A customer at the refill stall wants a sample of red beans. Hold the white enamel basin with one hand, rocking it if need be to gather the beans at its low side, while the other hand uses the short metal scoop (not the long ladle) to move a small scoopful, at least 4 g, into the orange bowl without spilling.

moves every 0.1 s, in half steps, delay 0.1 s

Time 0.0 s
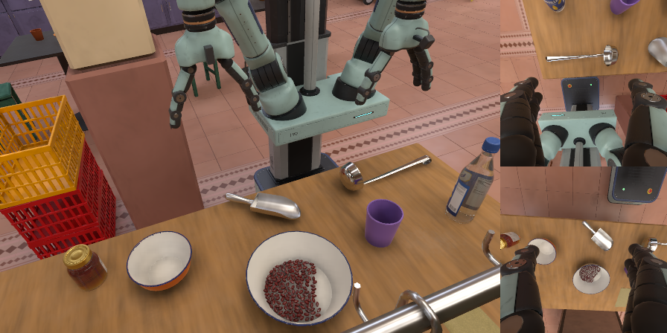C539 R472589409500600500594500533152t500408677i515590678m485590678e475540496 L581602442500600500406500467152t500592677i515409678m485409678e610539526

hold
R501504502500504500500t500504500i500497500m500497500 Lt500496500i500504500m500504500
R501510502500510500500t500507500i500493500m500493500 Lt500493500i500508500m500508500
R501516502500520500500t500510500i500490500m500490500 Lt500490500i500510500m500510500
R501522502500528500500t500510500i500489500m500489500 Lt500489500i500510500m500510500
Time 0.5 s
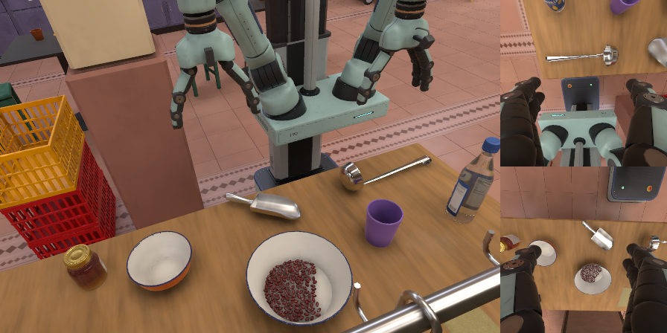C539 R472591410500600500597500526145t500415677i515583679m485583679e475539496 L581602442500600500406500467145t500585677i515417678m485417678e610539525

R502528503498532501500t500509500i500490500m500490500 Lt500491500i500510500m500510500
R504530502497534500500t500507500i500490500m500490500 Lt500493500i500511500m500511500
R505530504499536498500t500506499i500490499m500490499 Lt500494500i500511500m500511500
R502530503500536500500t500506499i500490499m500490499 Lt500494500i500511500m500511500
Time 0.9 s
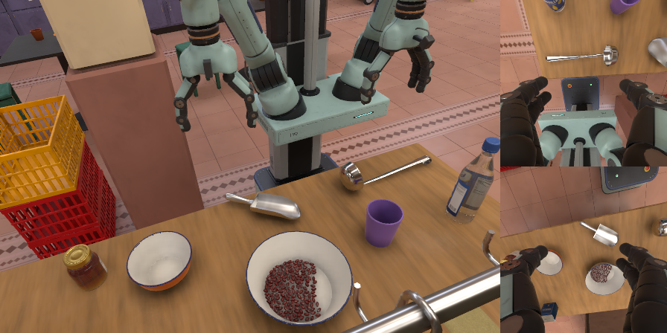C539 R473598410500600500600500498119t500426677i515568678m485568678e474538499 L581602442500600500406500467119t500574677i515432678m485432678e610539525

R502530503498536501500t500506500i500489500m500489500 Lt500493500i500511500m500511500
R504530502498536501500t500508500i500489500m500489500 Lt500493500i500511500m500511500
R505530504499536498500t500508500i500489500m500489500 Lt500492500i500511500m500511500
R504532502499536498500t500509500i500488500m500488500 Lt500492500i500511500m500511500
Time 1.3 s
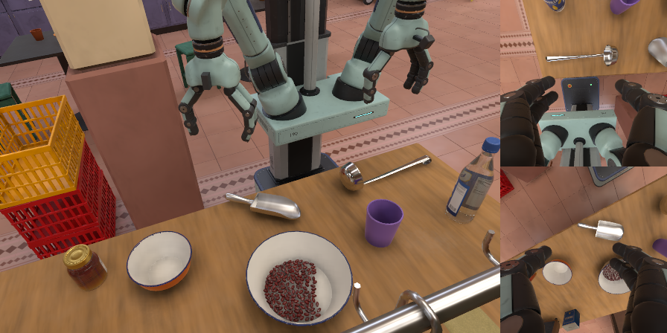C539 R473604411499600499597500474100t500434677i515557678m485557678e474538500 L581602442500600500406500467100t500566677i515443678m485443678e610539525

R502530503498536501500t500508500i500488500m500488500 Lt500491500i500512500m500512500
R504530505498536501500t500509500i500488500m500488500 Lt500491500i500512500m500512500
R505530504499536498500t500509500i500488500m500488500 Lt500491500i500512500m500512500
R504530502499536498500t500509500i500488500m500488500 Lt500491500i500512500m500512500
